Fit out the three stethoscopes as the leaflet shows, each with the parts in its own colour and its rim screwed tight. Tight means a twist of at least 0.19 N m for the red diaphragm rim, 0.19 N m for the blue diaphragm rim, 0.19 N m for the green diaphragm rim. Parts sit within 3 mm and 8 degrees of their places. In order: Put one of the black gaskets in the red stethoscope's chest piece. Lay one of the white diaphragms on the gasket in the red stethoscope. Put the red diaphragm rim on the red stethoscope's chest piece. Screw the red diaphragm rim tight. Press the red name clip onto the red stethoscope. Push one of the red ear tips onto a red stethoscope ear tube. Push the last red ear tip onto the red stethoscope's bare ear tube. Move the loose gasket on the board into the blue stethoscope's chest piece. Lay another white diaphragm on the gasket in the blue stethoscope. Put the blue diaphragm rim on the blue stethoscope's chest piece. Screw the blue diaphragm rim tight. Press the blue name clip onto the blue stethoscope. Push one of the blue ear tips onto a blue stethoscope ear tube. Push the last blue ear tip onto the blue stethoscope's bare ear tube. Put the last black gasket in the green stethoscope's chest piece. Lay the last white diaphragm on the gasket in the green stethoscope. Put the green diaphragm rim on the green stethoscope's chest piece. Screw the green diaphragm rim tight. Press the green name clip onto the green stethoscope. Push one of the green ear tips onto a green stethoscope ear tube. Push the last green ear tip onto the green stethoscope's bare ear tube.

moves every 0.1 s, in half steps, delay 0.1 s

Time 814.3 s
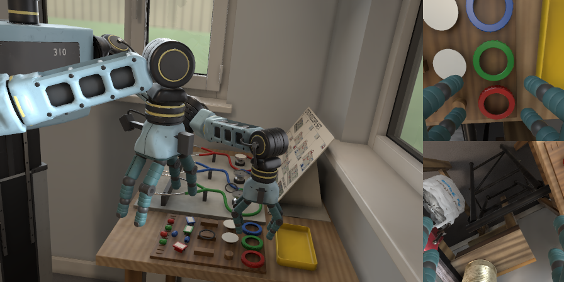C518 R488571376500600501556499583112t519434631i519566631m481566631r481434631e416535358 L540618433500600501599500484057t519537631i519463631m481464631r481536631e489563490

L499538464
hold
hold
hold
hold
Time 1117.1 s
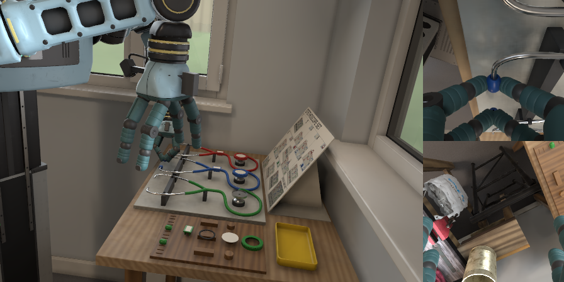C518 R488548376500600501556499583112t519434631i519566631m481566631r481434631e416513358 L470620545496588452600499490007t518511630i519488630m481495628r481505627e442500573

L499502516
L498502514
hold
hold
hold
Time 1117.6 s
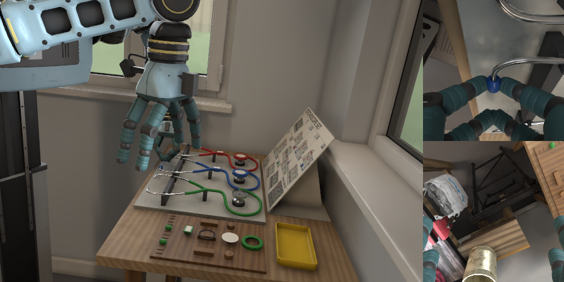C518 R488548376500600501556499583112t519434631i519566631m481566631r481434631e416513358 L470621546496588452600499490007t518511630i519488630m481495628r481505627e442500573

Lt501477487i499536474
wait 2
L499500508
L498500504
L497498500i499536474
L496498498i499536474
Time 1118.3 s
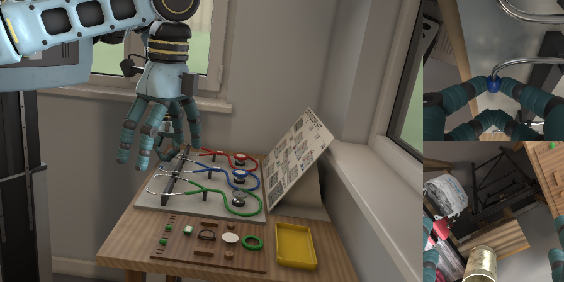C518 R488548376500600501556499583112t519434631i519566631m481566631r481434631e416513358 L470621546496588452600499490007t518511630i519488630m481495628r481505627e442500573

Li499536474
Lt501477488i499536474
Li499536474
Li499536474
Li499536474
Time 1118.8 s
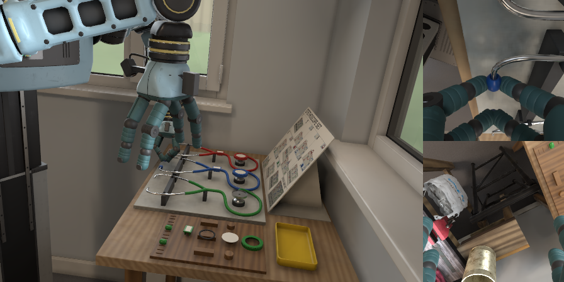C518 R489548376500600501556499583112t519434631i519566631m481566631r481434631e416513358 L470620546496588453600499490007t518512630i519489630m481495628r481505627e442500573

Li499536474
Li499536474
L496498498i499536474
Li499536474
L497498495i499536474
Li499536474
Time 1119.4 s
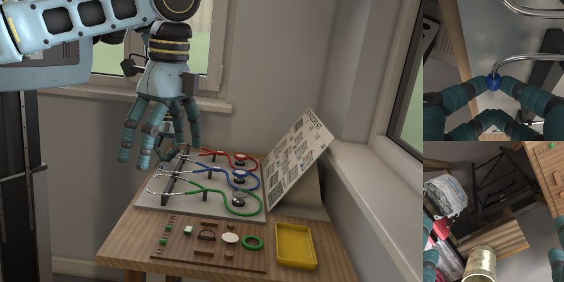C518 R489548377500600501556499583112t519434631i519566631m481566631r481434631e416513358 L470620545496588453600499490007t519512630i519489630m481495628r481505627e442500572

Li499536474
L496500498
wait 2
L497498502t500482491i499529482m500522485r500478486
L498500504t500494498i500511496m500508496r500492496
Lt500501500i500499500m500499500r500501500
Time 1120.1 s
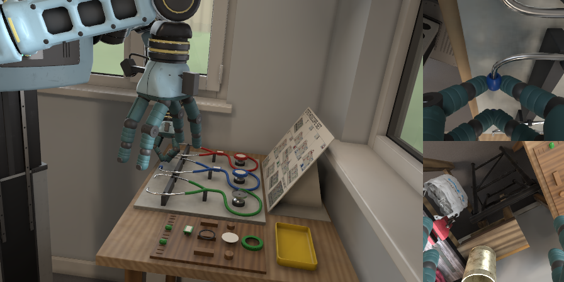C518 R489548376500600501556499583112t519434631i519566631m481566631r481434631e416513358 L470620545496588453600499490007t519512630i519489630m481495628r481505628e442500572

L498496501t500503500i500497500m500497500r500503500
L499476498503500500500t500505500i500495500m500495500r500505500
L502454489504500499500t500518500i500482500m500480502r500519502
L510442461507504500500t500519501i500480501m500477503r500522503
L517444430509508499500t500514500i500485500m500480502r500520502
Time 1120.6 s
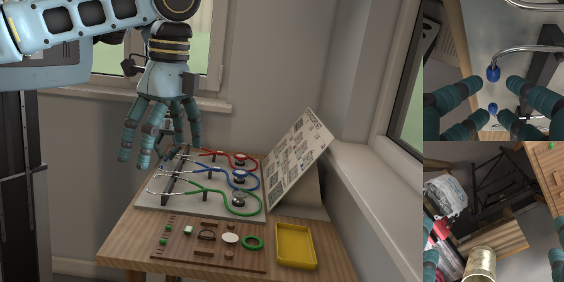C518 R489548377500600501556499583112t519434631i519566631m481566631r481434631e416513358 L471617545496589454600499490029t519524631i519478631m481484629r481516629e441497572

L524454398509512499500t500505500m500488501r500512501
L530466379506514498500m500494500
L532476368504516499500i500499500r500503500e579486474
L531480363503516498500m500498500
L529482360503516498500
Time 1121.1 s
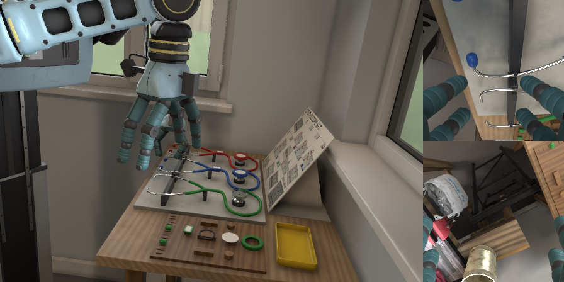C518 R489548376500600501556499583112t519434631i519566631m481566631r481434631e416513358 L476609525493592460598500482049t519533631i519467631m481468631r481532631e451488568

L529482360503516498500r500501500e573526476
L533486372505522497500
L541492388508530494500
L548496405510536490500
L551500416512540489500
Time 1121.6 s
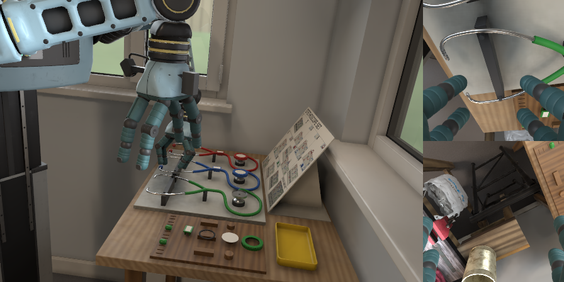C518 R488548376500600501556499583112t519434631i519566631m481566631r481434631e416513358 L482607501488593466594499466050t519533631i519467631m481467631r481532631e465493564

L551500420512544489500
L551502420512546489500
L551502420512546489500
L550502421512546489500
L551502423512546489500
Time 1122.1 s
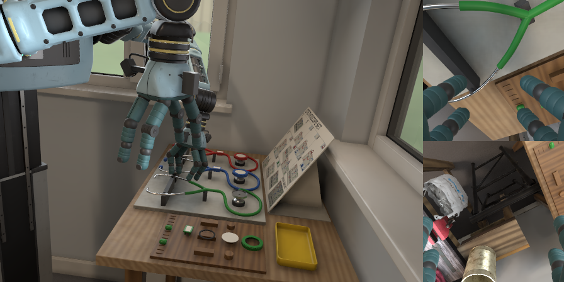C518 R489548376500600501556499583112t519434631i519566631m481566631r481434631e416513358 L493608485486596477580497440050t519533631i519467631m481467631r481533631e473511559

L549502424512546489500
L549502424512546489500
L546502423512546489500
L543506426509548489500
L537512430508548487500
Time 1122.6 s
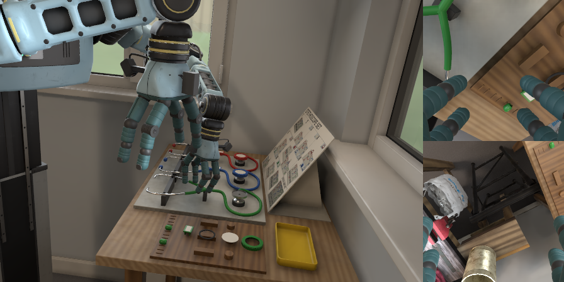C518 R489548376500600501556499583112t519434631i519566631m481566631r481434631e416513358 L503609471486598489557499418050t519533631i519467631m481467631r481533631e482528546

L532518434505548487500
L526522436504548488500
L525524438504548488500
L526524440502548486500
L527524442502548486500
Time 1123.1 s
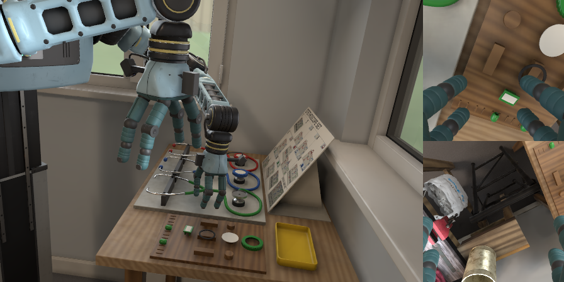C518 R489548376500600501556499583112t519434631i519566631m481566631r481434631e416513358 L510613458491600496527499404050t519533631i519467631m481467631r481533631e487537531

L529526443502546486500
L524536444501544487500
L521546446502542489500
L514554454501532492500
L508554465501522494500
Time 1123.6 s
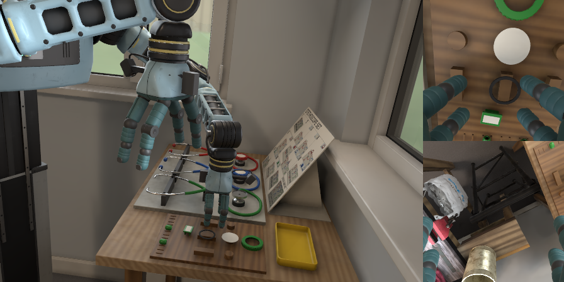C518 R489548376500600501556499583112t519434631i519566631m481566631r481434631e416513358 L515619447498600500497500400050t519533631i519467631m481467631r481533631e489541517

L501540480
hold
hold
hold
hold
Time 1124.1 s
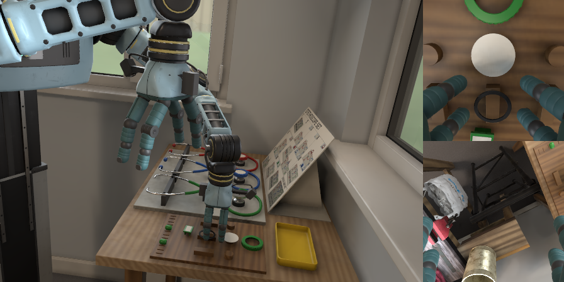C518 R488548376500600501556499583112t519434631i519566631m481566631r481434631e416513358 L516626443500600500490500400050t519533631i519467631m481467631r481533631e488544511

hold
L498508501
L498518501
L498520501
L498516501
hold
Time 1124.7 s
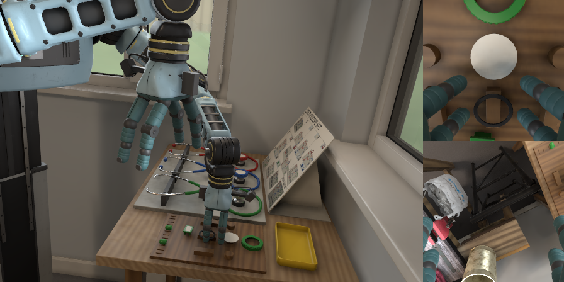C518 R488548376500600501556499583112t519434631i519566631m481566631r481434631e416513358 L516628444500600500490500400050t519533631i519467631m481467631r481533631e488544510

L498504501
hold
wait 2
L499498498
L499496498
hold
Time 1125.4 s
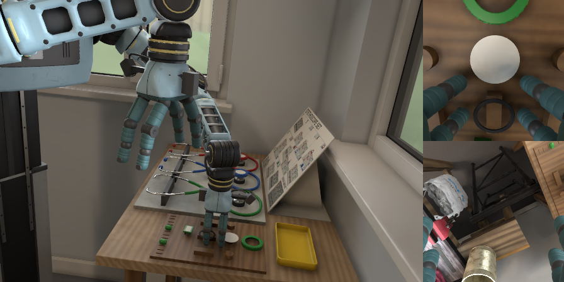C518 R488548376500600501556499583112t519434631i519566631m481566631r481434631e416513358 L516629444500600500490500400050t519533631i519467631m481467631r481533631e487545510

hold
hold
Lt500495500i500505500m500505500r500495500
Lt500498500i500504500m500504500r500497500
Lt500496500i500504500m500504500r500496500
Li500503500m500503500r500497500
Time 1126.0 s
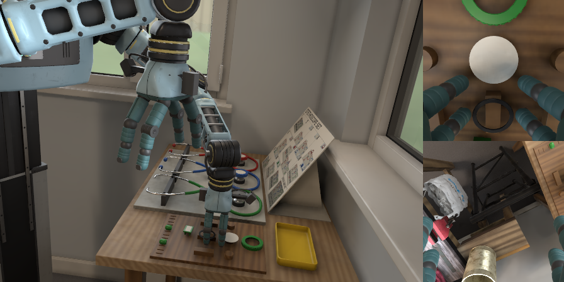C518 R488548376500600501556499583112t519434631i519566631m481566631r481434631e416513358 L516629443500600500490500400044t519530631i519470631m481470631r481530631e487545510

Li500503500m500503500r500497500
Lt500498500i500503500m500503500r500497500
Lt499500500i500500501m500501500r500499500
Li500499500
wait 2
L497496500
L497492500r500498500
L498486501
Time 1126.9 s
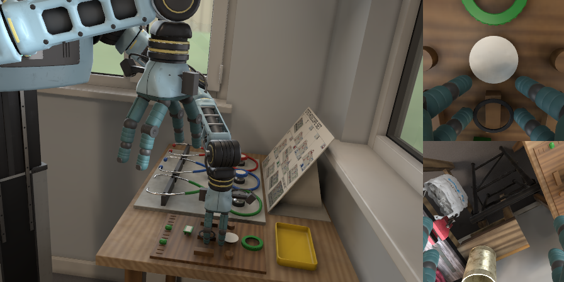C518 R489548376500600501556499583112t519434631i519566631m481566631r481434631e416513358 L516629443500600500490500400040t518528631i519472631m481471631r481529631e487545510

L498482501
L498480501m500502500
L496480501
hold
Lr500498500
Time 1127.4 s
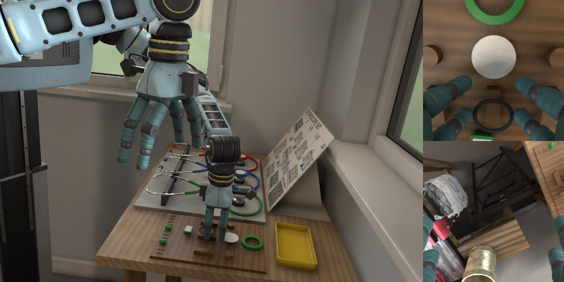C518 R488548376500600501556499583112t519434631i519566631m481566631r481434631e416513358 L516626443500600500490500400040t518528631i519472631m481471631r481529631e488544511

L498496501
hold
Lr500497500
hold
L497496502m500503499
L499480513499500498500
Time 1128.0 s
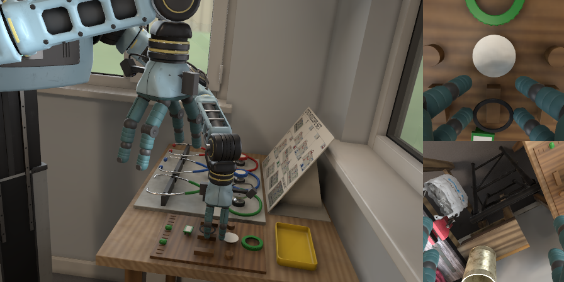C518 R489548376500600501556499583112t519434631i519566631m481566631r481434631e416513358 L516625444500600500490500400040t518528631i519472631m481471631r481528631e488543511

L504462527499500496500
L510440549498500490500
L516428572499500484500
L528434593497500475500r500497499
L539448605499500467500
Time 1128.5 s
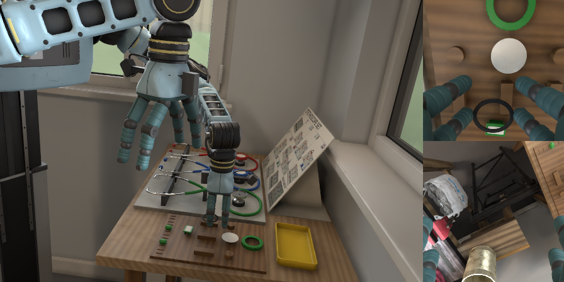C518 R489548376500600501556499583112t519434631i519566631m481566631r481434631e416513358 L518618450504600499490499400040t518528631i519472631m481472631r481528632e489540520

L549466612497500461500
L555478613497500458500
L556488615498500455500
L554496616498500455500
L548508613497500458500m500503500
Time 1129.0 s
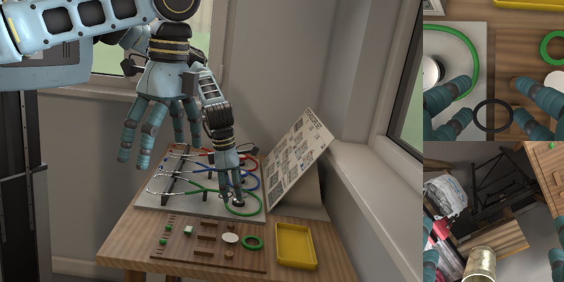C518 R489548376500600501556499583112t519434631i519566631m481566631r481434631e416513358 L529611471530595496490499400040t518528631i519472631m481472631r481528631e485530540

L541518608498500462500
L529526590499500471500
L518528571499502481500
L508520543
hold
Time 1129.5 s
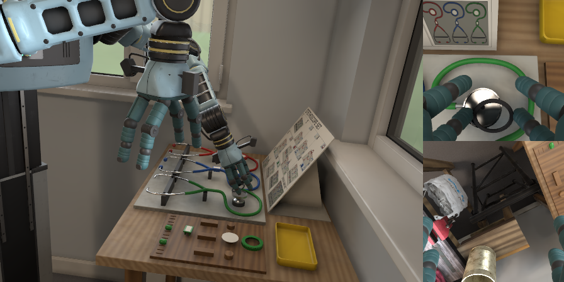C518 R489548377500600501556499583112t519434631i519566631m481566631r481434631e416513358 L538614490551586495490500400041t518528631i519472631m481472631r481528631e479524551

L499504508m500504499
hold
hold
L497498500
hold
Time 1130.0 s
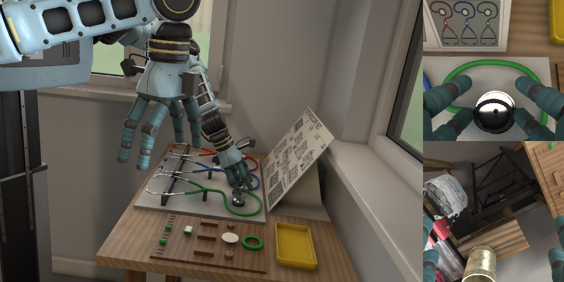C518 R489548376500600501556499583112t519434631i519566631m481566631r481434631e416513358 L539615493552585494490500401041t518528631i519472631m481472631r481528631e478523552

hold
Lm500503500
Lr500496499
L498500497
L498504494
L498506494
L498506497
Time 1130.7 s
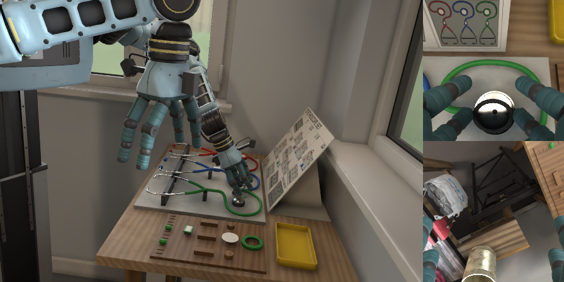C518 R489548376500600501556499583112t519434631i519566631m481566631r481434631e416513358 L539616493552585495490500401041t518528631i519472631m481472631r481528631e479524551

Lr500497500
Lm500504499
hold
hold
L496498498
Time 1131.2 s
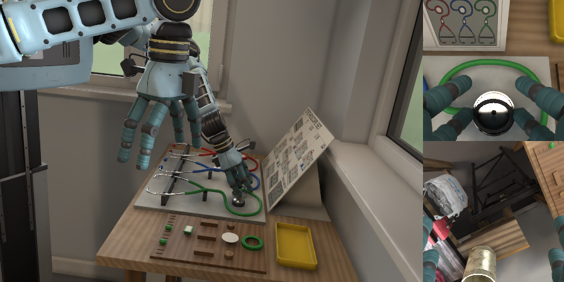C518 R489548376500600501556499583112t519434631i519566631m481566631r481434631e416513358 L539617492552585495490500401041t518528631i519472631m481472631r481528631e479524551

hold
L495498496
L496498498
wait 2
Lt500507500i500493500m500495499r500505499
Lm500494499r500506499
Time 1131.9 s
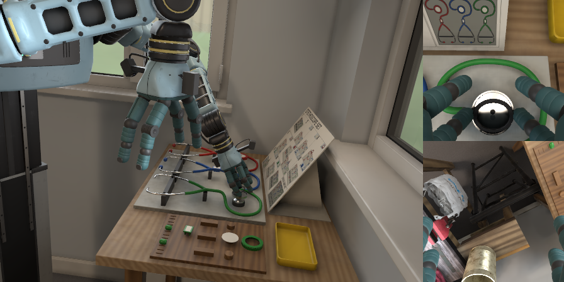C518 R489548377500600501556499583112t519434631i519566631m481566631r481434631e416513358 L539617492552585495490500401041t518528631i519472631m481472631r481528631e479525551

Lm500493499r500507499
Lm500495500r500504500
Lm500498501
Lm500499501
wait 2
L488498501
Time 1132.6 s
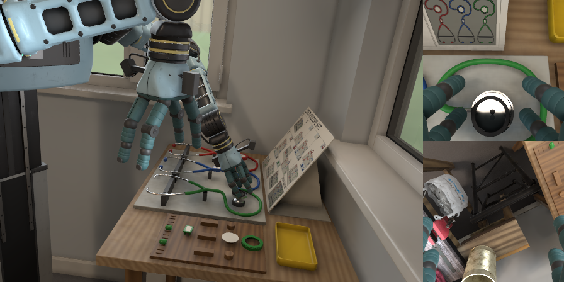C518 R489548376500600501556499583112t519434631i519566631m481566631r481434631e416513358 L539617492552585495490500401054t518535631i519465631m481465631r481535631e479525551

L477498502
L467498499
L461500490
L465502481
L471502476
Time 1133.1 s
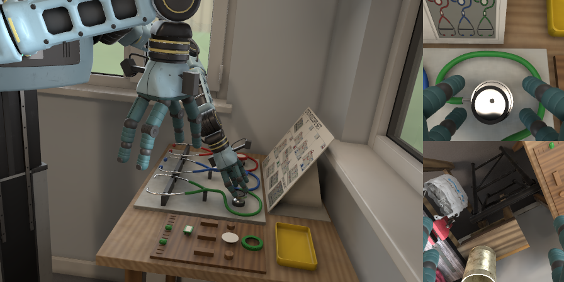C518 R489548376500600501556499583112t519434631i519566631m481566631r481434631e416513358 L535617492552585495490500401054t518535631i519465631m481464631r481535631e478524552

L481502479
hold
hold
hold
hold
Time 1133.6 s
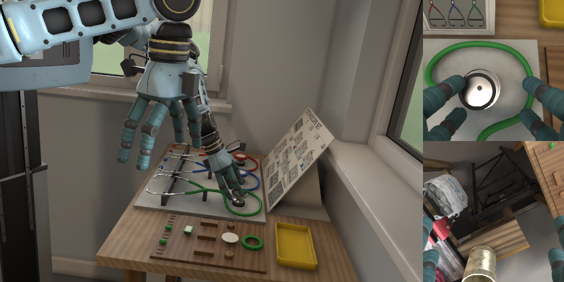C518 R489548376500600501556499583112t519434631i519566631m481566631r481434631e416513358 L531617489552585495490500401054t518535631i519465631m481464631r481535631e478526551

L499500498
hold
L502500496
hold
L502498496
L502498496
L502498496
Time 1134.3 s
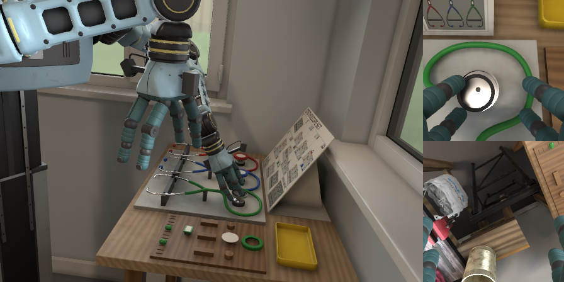C518 R489548376500600501556499583112t519434631i519566631m481566631r481434631e416513358 L532617488552585495490500401054t518535631i519465631m481464631r481535631e478526550

L502498496
hold
L500496497
hold
hold
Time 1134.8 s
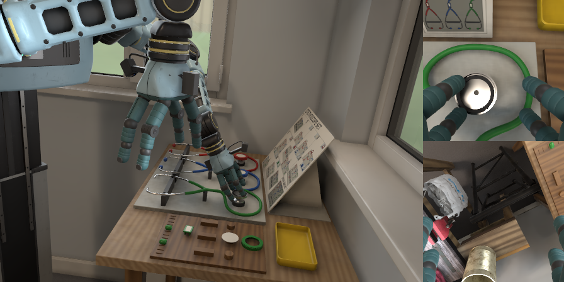C518 R489548376500600501556499583112t519434631i519566631m481566631r481434631e416513358 L533617488552585495490500401054t518535631i519465631m481464631r481535631e479526550

hold
L498498497
L500498497
L500498497
L500498497
hold
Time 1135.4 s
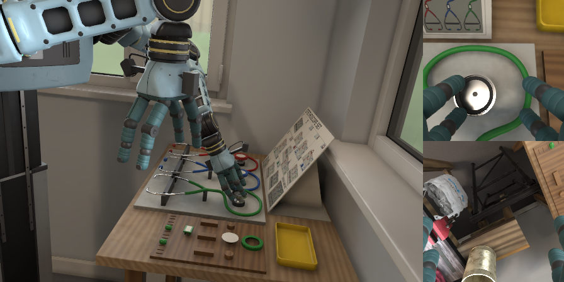C518 R489548376500600501556499583112t519434631i519566631m481566631r481434631e416513358 L533617487552585495490500401054t518535631i519465631m481464631r481535631e479527550

hold
hold
L500486500t500508500i500492500m500492500r500508500
L503474500m500490499
L514462502501500504500m500493500
L521456505501500509500
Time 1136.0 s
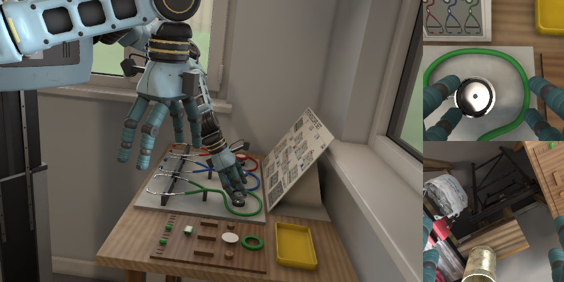C518 R489548376500600501556499583112t519434631i519566631m481566631r481434631e416513358 L534615487552585495490500401066t518542631i519459631m481458631r481541631e479526550

L518466505502500510500
L511478502m500501500
hold
hold
hold
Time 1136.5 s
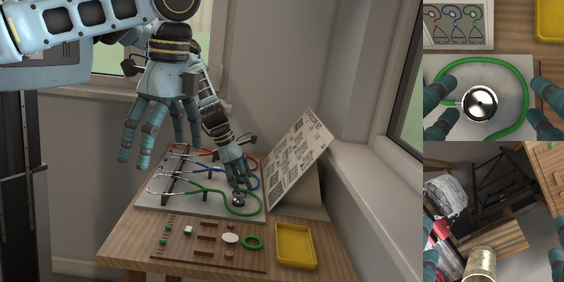C518 R489548376500600501556499583112t519434631i519566631m481566631r481434631e416513358 L537610488548588495490501401069t518543631i519457631m481457631r481543631e479523551

hold
L495498479499500506500t501494500i500505500m500505500r500494500
L493498456499500513500e521516471
L492496423502500523500i500505500m500505500
L492498398502500530500t500495500i500505500m500505500r500495500
L492506381504500534500t500495500i500505500m500505500r500495500
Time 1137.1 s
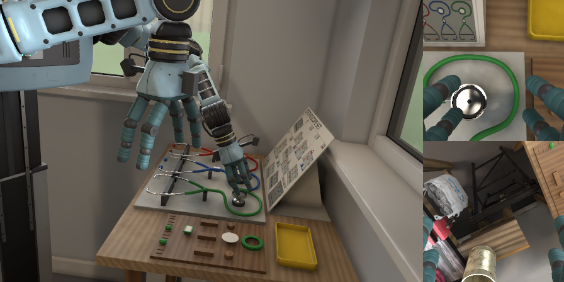C518 R488548377500600501556499583112t519434631i519566631m481566631r481434631e416513358 L536611483543590495490500401060t519538631i519461631m481461631r481538631e482525547

L489514373502500535500t500499500i500501500m500501500r500499500
L488522372503500532500t500498500i500504500m500504500r500496500
L485530374502500530500i500502500m500503500r500498500
L483542382502500528500t500497500i500504500m500504500r500496500
L484552394502500523500t500497500i500503500m500503500r500497500
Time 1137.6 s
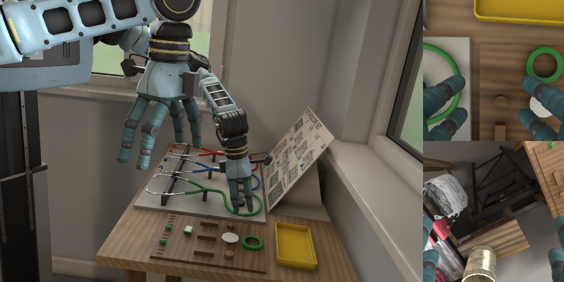C518 R489548376500600501556499583112t519434631i519566631m481566631r481434631e416513358 L534614459521598498490500400052t519534631i519466631m481466631r481533631e489535526

L484556418501500516500t499500500i500501500m500501500r500500501
L486552442t500501500i500499500m500499500r500501500
L490536468500500503500i500499500m500499500
Lr500501500
L495506496
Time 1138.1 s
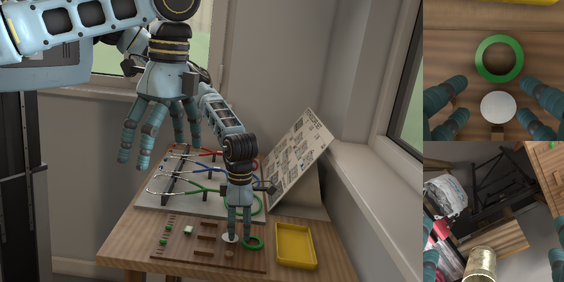C518 R489548376500600501556499583112t519434631i519566631m481566631r481434631e416513358 L531625443510600499490500400049t519533631i519467631m481467631r481532631e490542507

hold
hold
hold
L499508498
L499514498
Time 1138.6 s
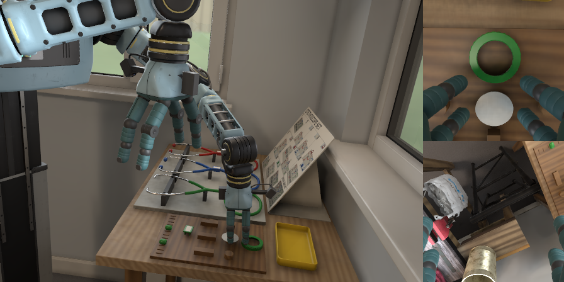C518 R489548376500600501556499583112t519434631i519566631m481566631r481434631e416513358 L531626442510600499490500400049t519533631i519467631m481467631r481533631e489542506

L499518498
L499516498
hold
hold
L497500500
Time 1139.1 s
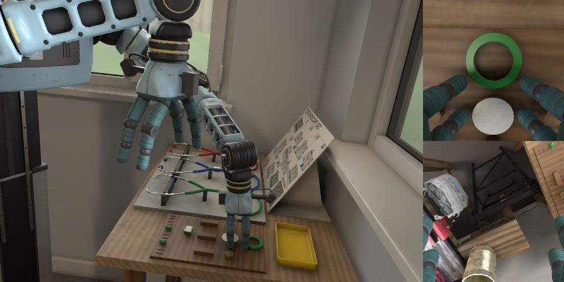C518 R489548376500600501556499583112t519434631i519566631m481566631r481434631e416513358 L531629442510600499490500400049t519533631i519467631m481467631r481533631e489543504

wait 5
L496496501
hold
L497496502
hold
hold
hold
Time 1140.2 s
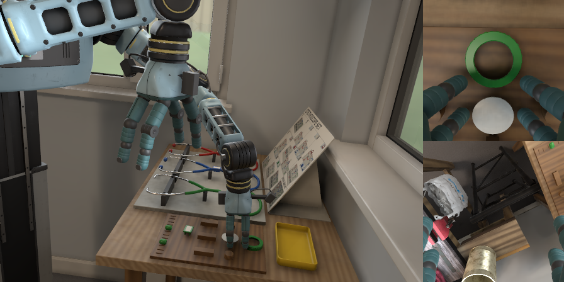C518 R488548376500600501556499583112t519434631i519566631m481566631r481434631e416513358 L531629442510599499490500400049t519533631i519467631m481467631r481533631e489543505

hold
Lt500495500i500505500m500505500r500495500
Lt500498500i500504500m500504500r500496500
Lt500496500i500504500m500504500r500496500
Li500504500m500504500r500496500
Lt499500500i500501500m500501500r500499500
Lt500499500i500503499m500503499r500496499
Li500499500m500501500r500499500
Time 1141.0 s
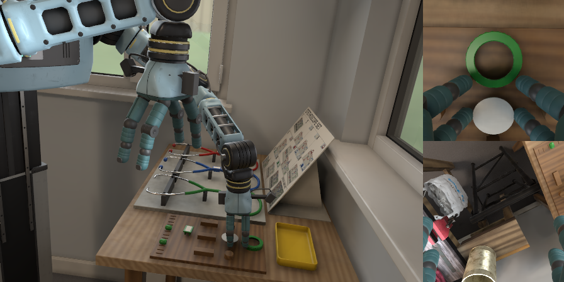C518 R489548376500600501556499583112t519434631i519566631m481566631r481434631e416513358 L531629442510599499490500400040t518529631i519473631m481471631r481529631e489543505

Li500499500
Lr500499500
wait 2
L497494500
L496492501
L496488501r500498499
L496484501m500502499
L497482502
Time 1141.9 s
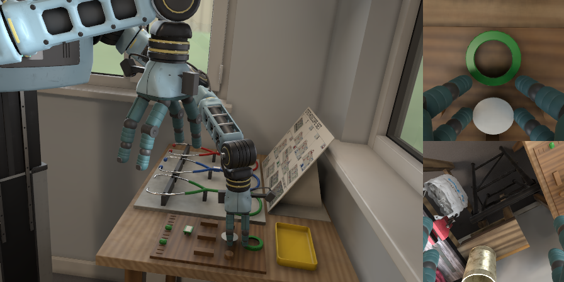C518 R489548376500600501556499583112t519434631i519566631m481566631r481434631e416513358 L531628442510599499490500400040t519528631i519472631m481471631r481529631e489543505

L497480502r500498500
L498484501m500502500
hold
hold
Lm500503500r500497500
